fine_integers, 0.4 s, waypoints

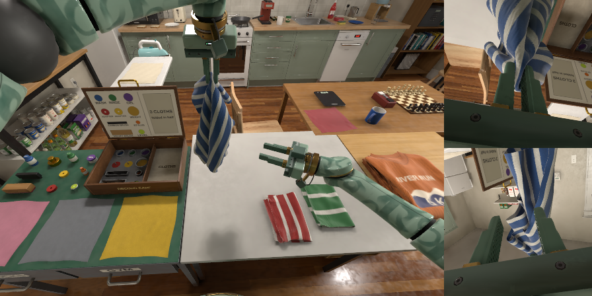R 508 -141 1093, 43 90 -6, -90 43 -3, 40. L 574 27 1308, 27 1 -96, -1 100 1, 10. Base. Head 0 46. Camera 108 0 1521, 70 0 -72, 0 -100 0
50763,-14075,109321,-9341,14215,8303,3989,57414,2666,130818,-150,28638,197,955,0,0,0,2,7998

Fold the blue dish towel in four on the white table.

50529,-13622,108525,-10903,12574,6198,3989,57408,2663,130834,-154,28637,195,566,1,-2,2,10,7999
